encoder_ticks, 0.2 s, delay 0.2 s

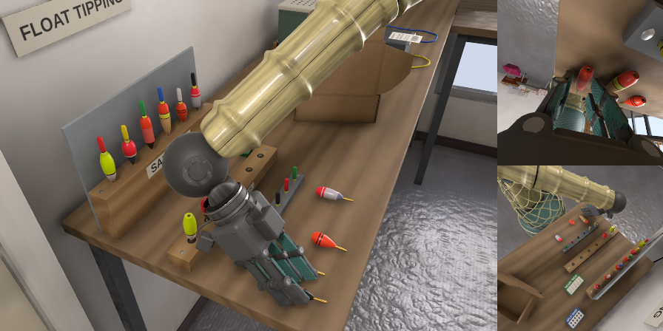R joints 118 16 44 87 -26 -84 43, 681 -28 830, -62 3 -79, -5 -100 0, 33. Torso joints 488. Camera 603 321 1333, 29 -73 -62, -94 -35 -3
3388,2226,2545,3040,1751,1091,2536,33,488

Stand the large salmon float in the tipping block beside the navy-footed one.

3388,2225,2545,3039,1751,1091,2536,14,488
